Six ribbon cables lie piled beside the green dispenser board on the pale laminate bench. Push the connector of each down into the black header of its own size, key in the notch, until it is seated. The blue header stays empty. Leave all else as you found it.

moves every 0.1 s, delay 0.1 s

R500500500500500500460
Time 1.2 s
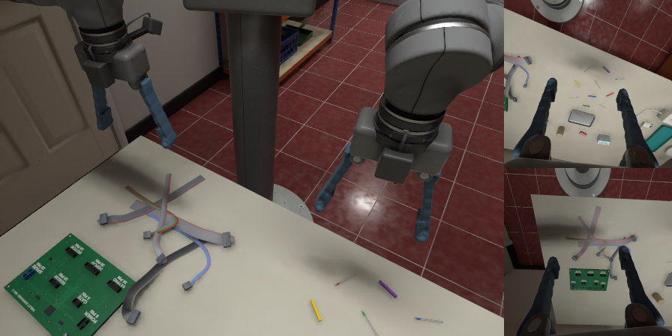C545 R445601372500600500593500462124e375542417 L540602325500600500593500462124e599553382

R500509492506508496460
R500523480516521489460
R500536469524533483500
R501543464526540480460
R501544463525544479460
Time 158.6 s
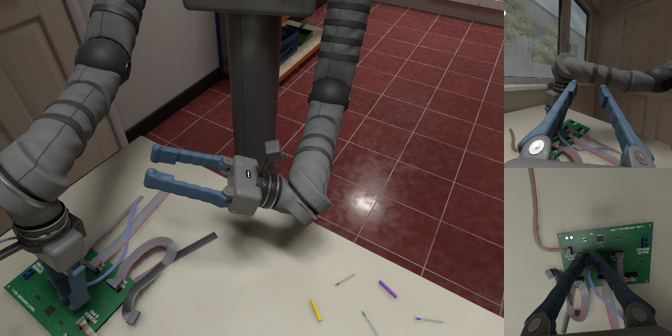C545 R422643314492598485414501550010e425584407 L459593345406465498494509599044e544618426

R500503501503507497500
R499504501504508497500
R499505501503504498500
R499505501503498498500
R499506501503496499500
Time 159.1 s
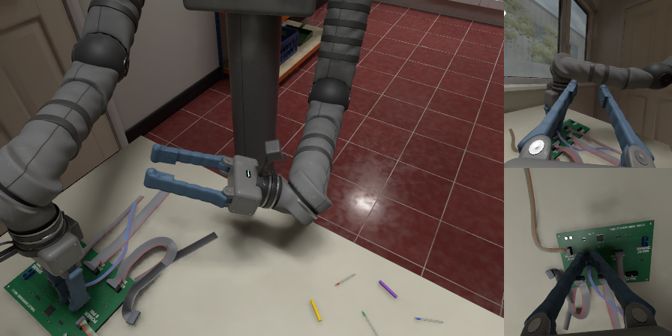C545 R422643314494599488415502553010e425581405 L459593345406465497494509599044e544618426

R499505501502496499500
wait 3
R499506501
R500507501
R500508502
R500509502
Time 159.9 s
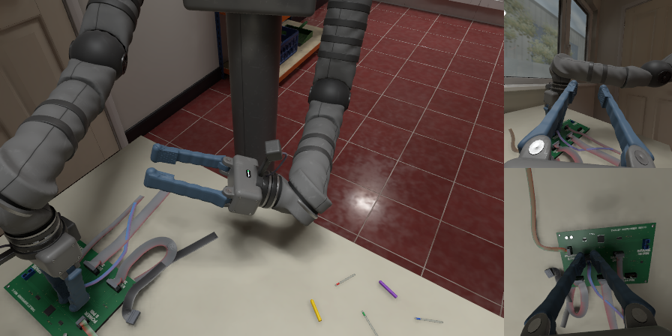C545 R422644314496599490414502550010e425579404 L459593345406465498494509599044e544618426

R499510502501500500500
R499512502
hold
hold
hold
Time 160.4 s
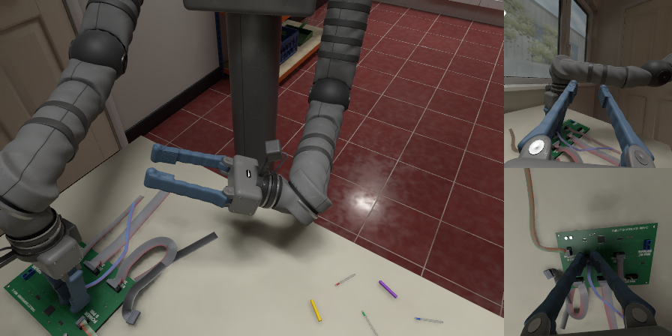C545 R422645314496599490414502550010e425579404 L459593345406465498494509599044e544618426

R500504501
R500501500500500500510
R500501500500500500508
hold
hold
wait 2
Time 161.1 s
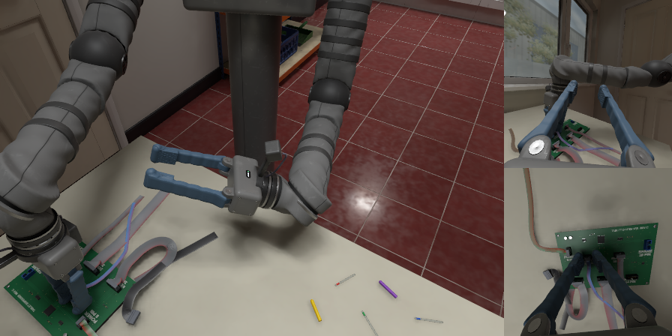C545 R422645314496599490414502550019e425579404 L459593345406465498494509599044e544618426

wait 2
R501483500500501499500
R502466499500504498516
R507453498499512494500
R513452497498523489500
R521456495498534483500
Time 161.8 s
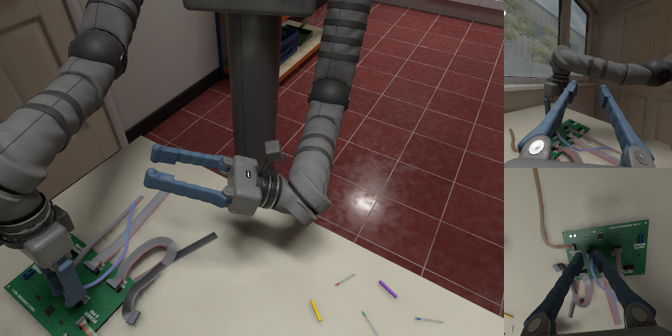C545 R423635313499599489418505557019e425579404 L459593345406465498494509599044e544618426

R529463493499543479500
R539474491502548476500
R545486490504549474500
R546500490507549473500
R542511490509548472500
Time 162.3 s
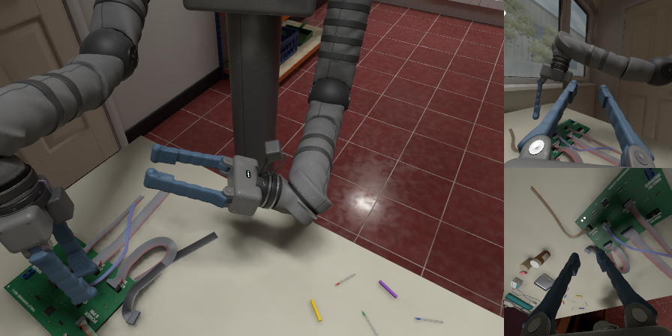C545 R437622310521596483471523593035e431578402 L459593345406465498494509599044e544618426

R534524491510546473500
R526532492511541475500
R515538495508529482500
R508535497505516490500
R503527499502507496500
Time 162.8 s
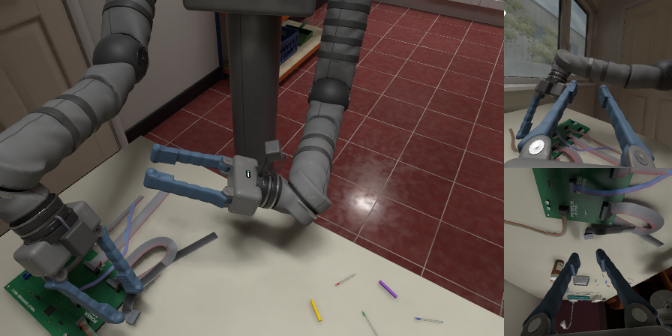C545 R449633307542588477533509594035e435581404 L459593345406465497494509599044e544618426

R501517500
hold
hold
hold
hold
R499509500499499500497
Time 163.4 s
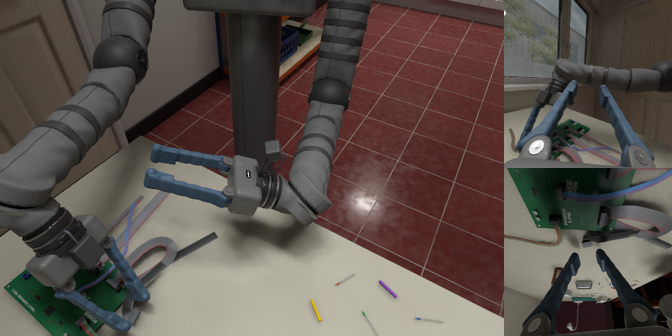C545 R450639307543587476537507593035e434582405 L459593345406465498494509599044e544618426

R499517501
R499521501
R500518500
R500512500
hold
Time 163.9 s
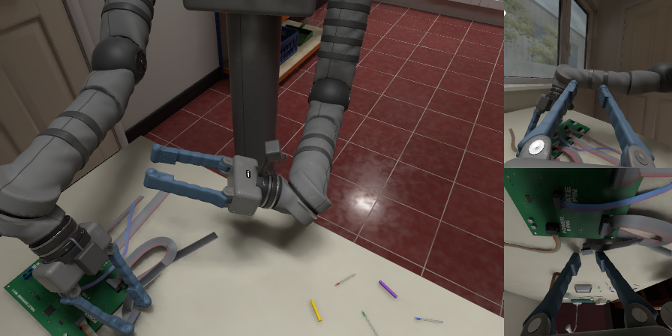C545 R449645307543587476536508593032e433583405 L459593345406465498494509599044e544618426

hold
R500501500
R500500500500500500487
hold
R500500500
hold
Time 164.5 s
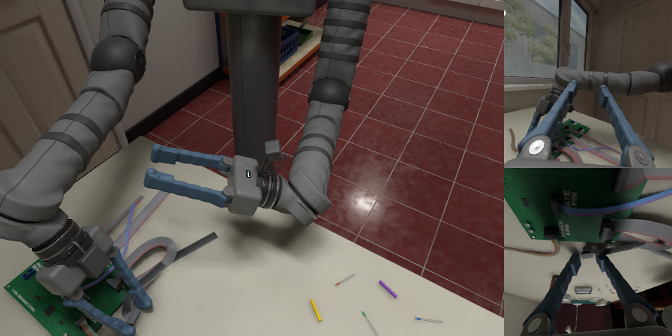C545 R449646307543587476536508593032e433583405 L459593345406465498494509599044e544618426

hold
hold
hold
R500500500500500500495
hold
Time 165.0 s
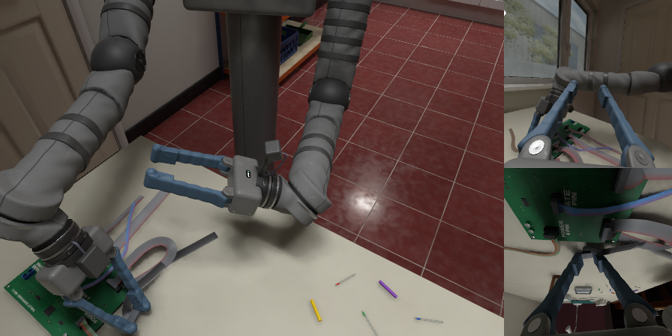C545 R449646307543587476536508593022e433583405 L459593345406465498494509599044e544618426

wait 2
Re493501501
Re486501502
R500500500e481500502
R500500500e480499502
Re481497501
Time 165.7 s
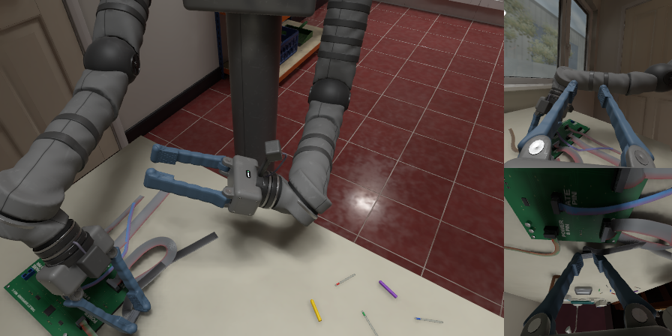C545 R450646307542587476536508593022e430583405 L459593345406465498494509599044e544618426

Re481496501
Re481495500
Re481493500
Re482492499
Re483491499
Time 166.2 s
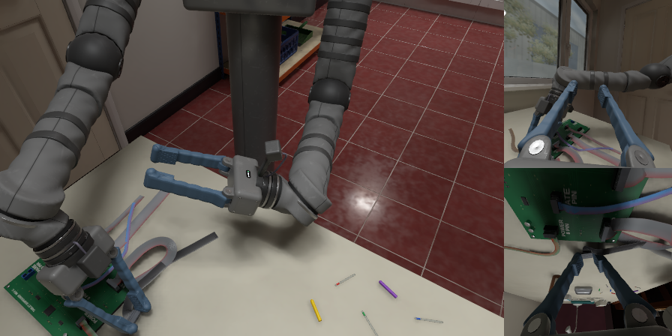C545 R450646307542587476536508593022e422581406 L459593345406465498494509599044e544618426

R499490502501501499500 L503501502501500496500
R500477505503502499500 L506502505502500492500
R500460510508505498500e483490499 L510502507503499488500
R499447514514508498500 L511503509503499486500
R497438519518512500500 L511502509504497486500
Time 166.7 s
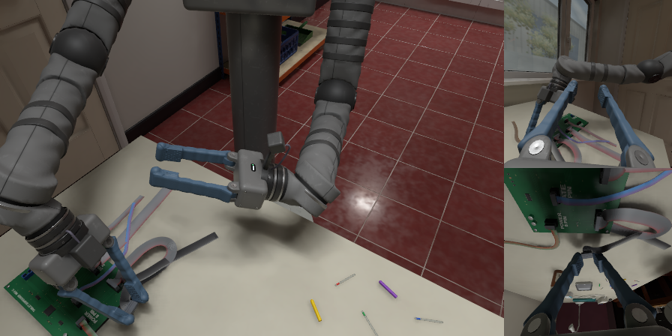C545 R450638309543588478540503592022e415579406 L461594346403474496494508600044e548619427

R496432523521515502500 L511502509504496486500
R496433527520518505500 L511503509505494487500e523505512
R495436529517519508500 L512503508505493487500e521505514
R495442533514519511500 L511503508505491488500
R494448536510519512500 L511502509505490489500
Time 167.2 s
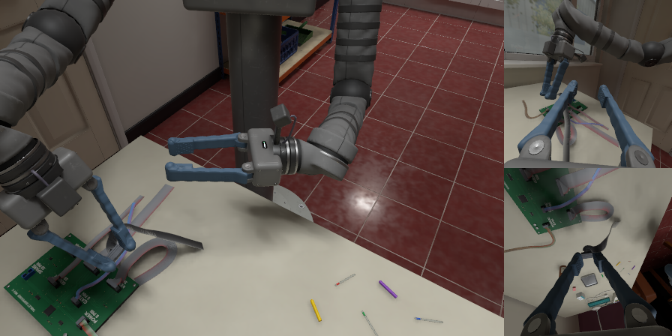C545 R448611319534594491561485578022e408570404 L465595350401494488488503599044e559621432

R494455539506519513500 L509501507504492493500
R493462540503519513500
R494468538501518512500 L502500501501498499500
R494472534499516510500
R495478528498514508500e474474508
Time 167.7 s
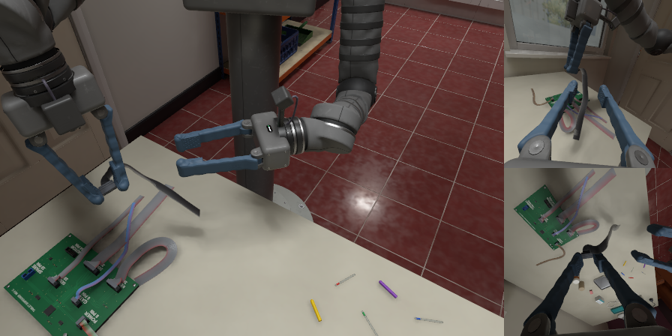C545 R446594334514598489582495558022e395561406 L468595352402503480479500598044e564623436

R496483522497511506500
R498489514498507504500
R499493508499504502500
hold
hold
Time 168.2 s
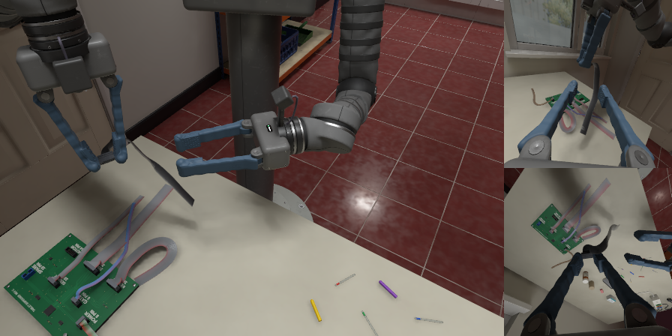C545 R445588342505599485588502547022e387553409 L468595352402503479479500598044e564623437

hold
hold
hold
hold
hold
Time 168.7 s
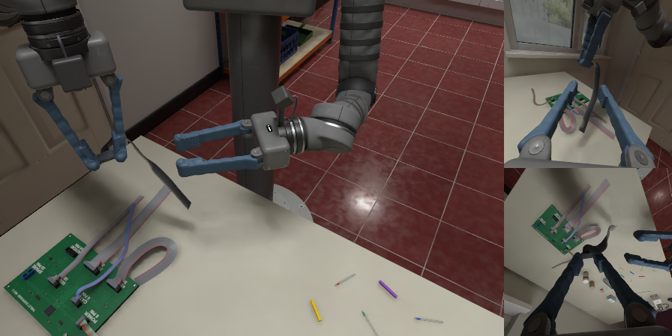C545 R445588342505599485588502547022e387553409 L468595352402503479479500598044e564623437

hold
hold
hold
hold
R500500500500508500500 L494496500499498503482
R499500500500516500500 L488492500498496506500
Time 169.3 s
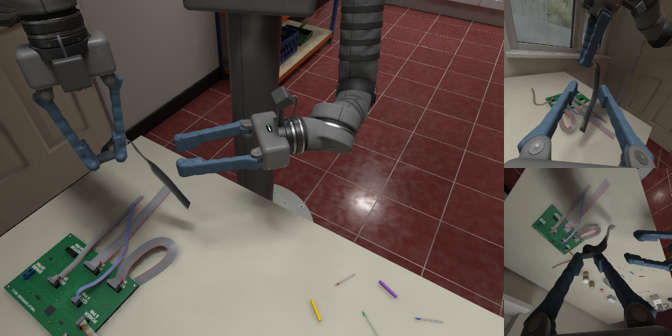C545 R445588342505599485588502547022e387553409 L468595352402503479479500598044e564623437

R498500500500523500500 L482489500498494509500
R498500500500525500500 L481488500498493509500
R499500499500525500500 L480488499498493509500
R499500500500523500500 L480488498498494508500
R499500500500517500500 L478490497498495506500e469500510
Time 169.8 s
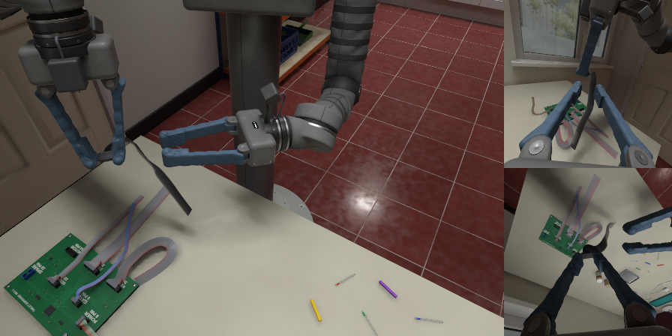C545 R444588342501599484598503520022e387548408 L462591352404492472472500596026e554624442

L478492495e472498505
L478494494499498502500
L480496493
L485498495
L490499497
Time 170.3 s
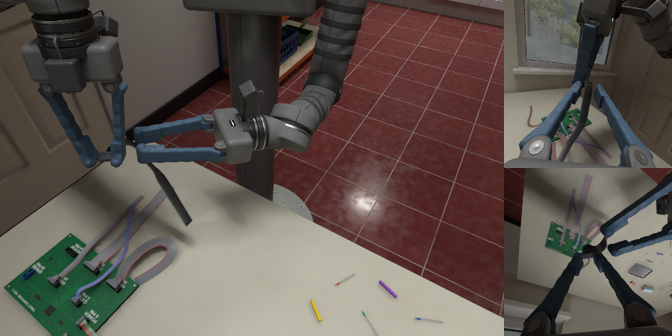C545 R444588342498599484600503505022e387546408 L453588350406486468468500595026e543624444

L495499499
hold
hold
hold
R500500500500500500490 L500500500500500500474
hold
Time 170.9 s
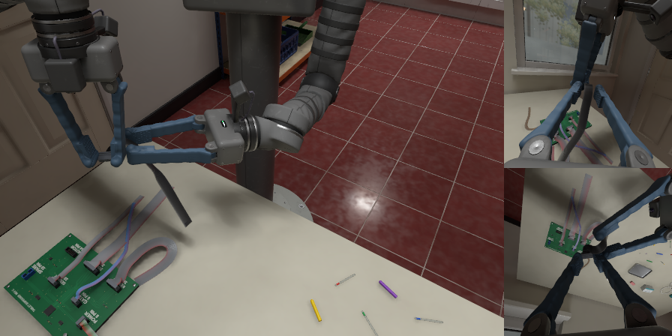C545 R444588342498599484600503505022e387546408 L450587349406486468468500595026e541623443

hold
hold
hold
hold
L500502500499500500500
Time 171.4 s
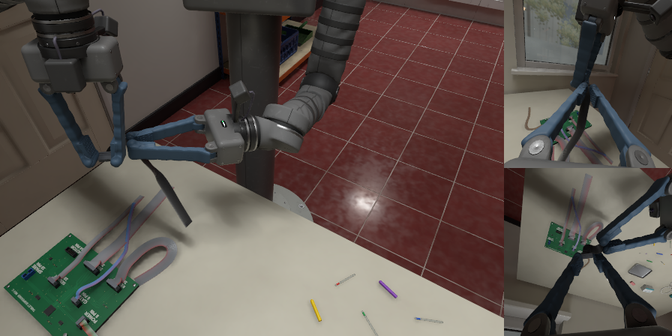C545 R444588342498599484600503505021e387546408 L450587349406486468468500595000e541623443

L498510504491500499500
L495520506480500499500
L491528502469500498500
L489530493461500498500e493495485
L490524480457500497500e490490466
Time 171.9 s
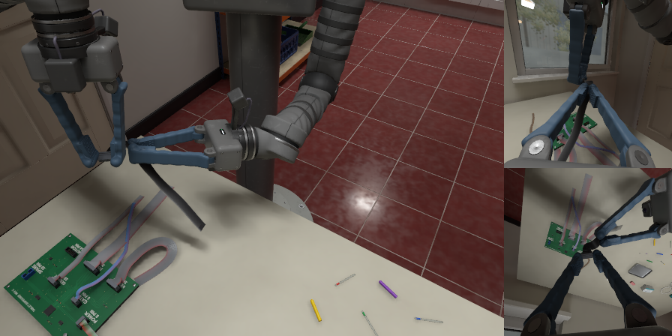C545 R444588342498599484600503505021e387546408 L449592350406482471468517593000e541623444

L492514469456500497500
L495503468459500497500
L498495473466500498500
R500499500 L499493483477500498500
hold
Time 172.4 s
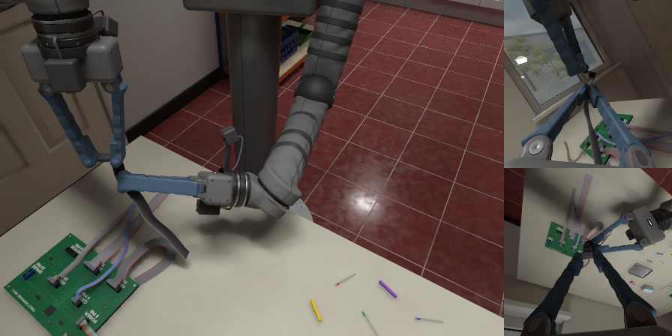C545 R444588342498599484600503505021e387546408 L446598340405471486470567568000e536617428

L500499497
hold
hold
hold
hold
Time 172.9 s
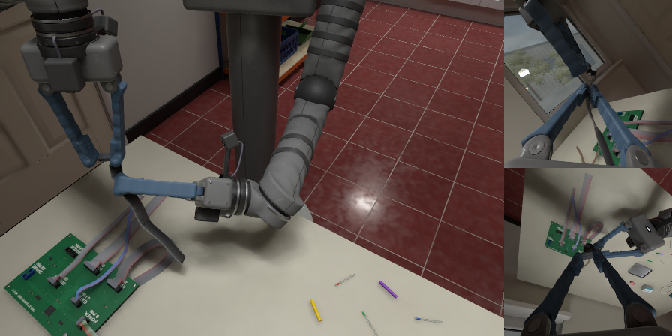C545 R444588342498599484600503505021e387546408 L446597338405471489470574560000e536615424

hold
hold
hold
hold
hold
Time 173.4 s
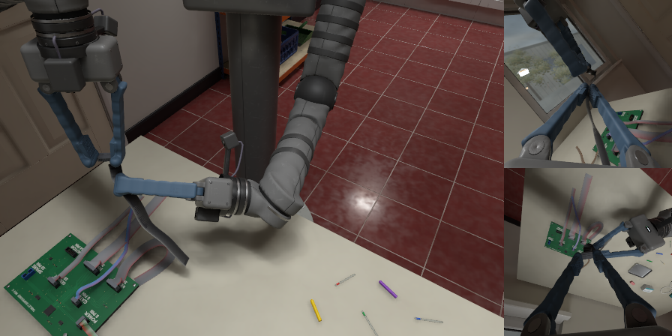C545 R444588342498599484600503505021e387546408 L446597338405471489470574561000e536615424

hold
hold
hold
hold
hold
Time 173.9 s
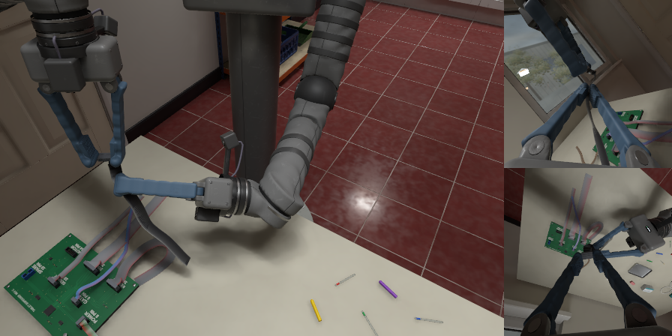C545 R444588342498599484600503505021e387546408 L446597338405471489470574561000e536615424

hold
hold
hold
hold
L501504505524499502500
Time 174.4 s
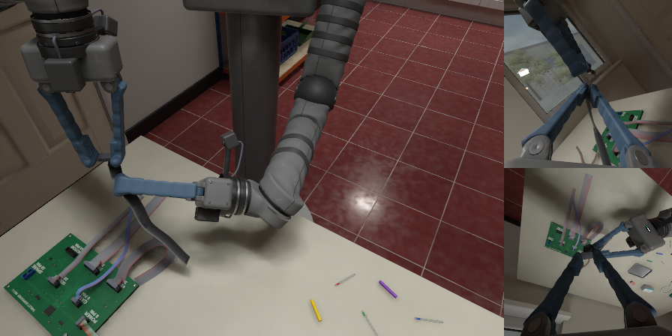C545 R444588342498599484600503505021e387546408 L446597338405471489470574561000e536615424

L502508510548498504500e511518538
L503509514564499505500e529521540
L503505514566499505500e557515518
L503503512551500504500e560507499
R500500500500500500525 L502502509531500503500e543502494
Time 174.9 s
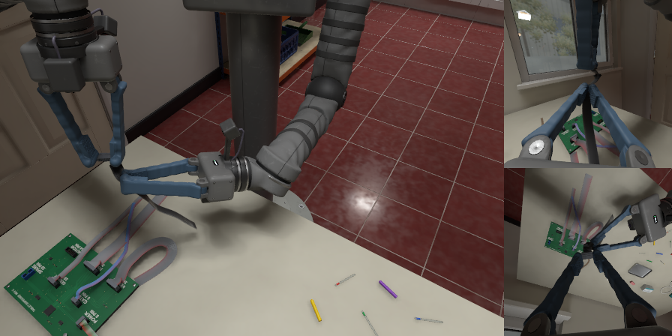C545 R444588342498599484600503505021e387546408 L446599342406482471468518593000e544621434

hold
hold
hold
hold
hold
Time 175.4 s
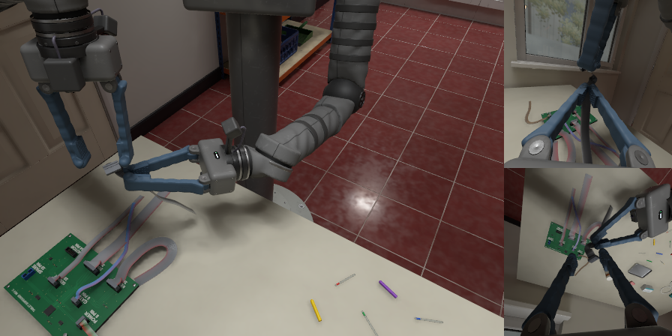C545 R444588342498599484600503505046e387546408 L447600344406486468467500595000e555622433

R500500500500500500492
R501492500499498500500
R501481501499494501500e500492499
R501476502496485503500e499494500
R502480503494474506500e498501502
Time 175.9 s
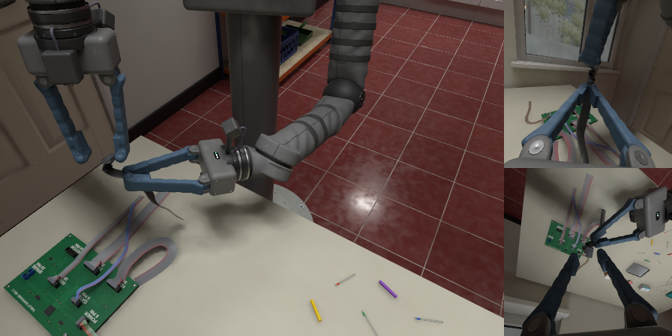C545 R444585342498598483600503508038e387545408 L447600344406486468467500595000e555622432

R502488504491464510500e496512504
R502494505490457513500e496521506
R502498507489453516500
R502500507488451518500
R502500508487451519500
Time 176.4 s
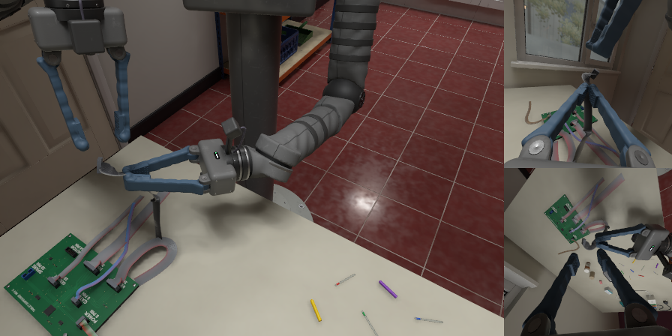C545 R445580344497595468579522558038e385549410 L447600344406486468467500595000e555622432

R501500508487451521500e496535513
R501501509487451523500e497537515
R500502509487452525500e498538517
R499502508486453527500e498538519
R498502508486453529500e497538522
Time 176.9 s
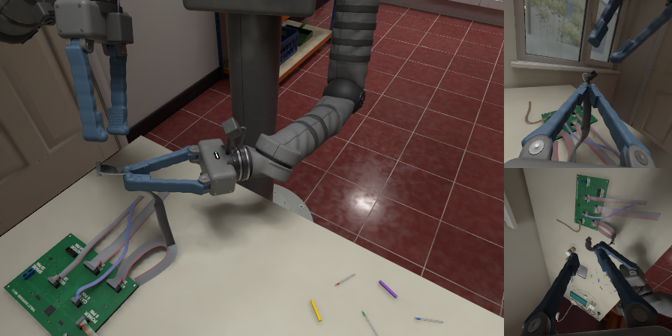C545 R445581347498586449513551585038e383564416 L447600344406486468468500595000e555622432

R498502508485454531500
R498502508484455533500
R497502508483456535500
R496502507483456537500
R495502506482457538500
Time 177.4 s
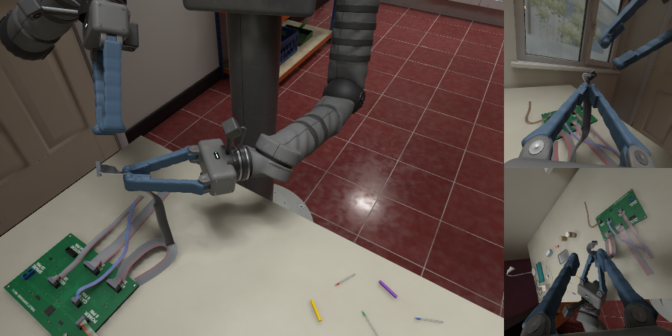C545 R444582351501572431438555556038e381578426 L447600344406486468468500595000e555622432

R495501506481459540500
R495501505481462539500
R496500504482466538500
R497501503485473530500
R498500502489481521500
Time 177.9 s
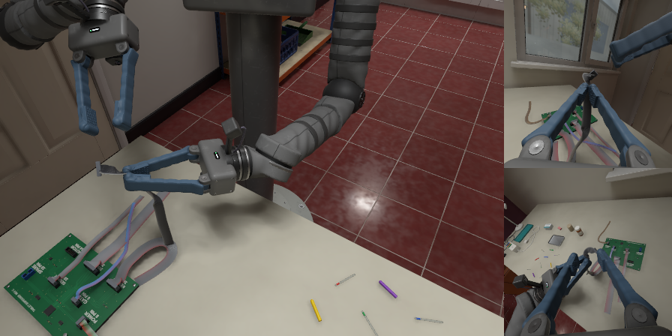C545 R442582353508555417401515500038e370580442 L447600344406486468467500595000e555622432

R498500501494489512500
hold
R500500500
hold
hold
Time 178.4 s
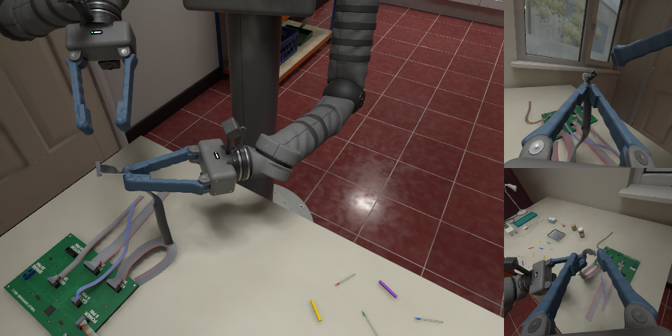C545 R442582353512550414401500486038e365577447 L447600344406486468467500595000e555622432

R499500498511511490500 L500498498489499496500
R499500495523521480500 L501496497479497492500
R499499493531530474500 L502494495470496490500
R499498493534533474500 L503493495468495489500
R499497493534534476500 L502493496467495489500
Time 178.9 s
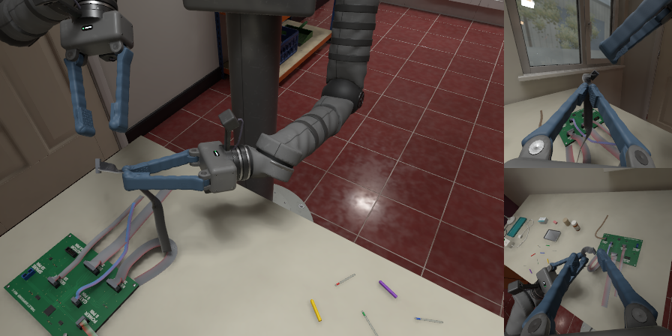C545 R441582351506568427403521512038e370576438 L447598343406486468465524591000e554621432

R499496492533534478500 L502492495467495488500
R498496491531534480500 L502492495468495489500
R498497491530534482500 L502492496469495489500
R498497491528533484500 L502493497472496490500
R498497491526531487500 L502494497476497492500e495500500
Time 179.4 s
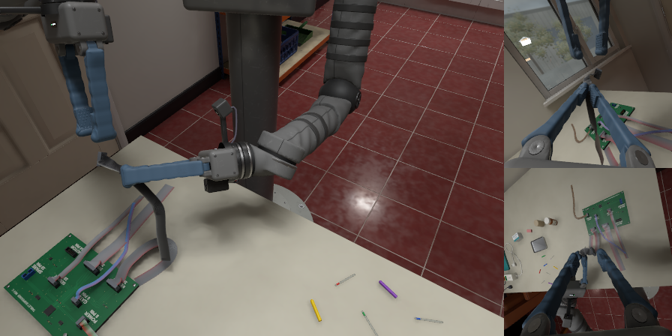C545 R441581348503592462431530566038e377558419 L448595341406486468467567566000e552621431

R498497492522526489500 L502495497481497494500
R498498493519522492500 L501496498486498495500
R498499494514517494500 L500497499491498496500
R498499495510513496500 L500498500495499498500
R499500497506508497500
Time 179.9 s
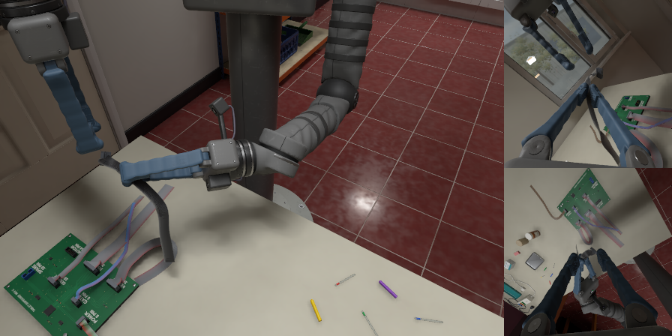C545 R440581345508599488462514591038e382545411 L448594340406486468471583547000e551621431

hold
hold
hold
R500500500500500500500
R499500500501502499497 L500500500500501500500
R499501501507510494500 L499500499501505499500
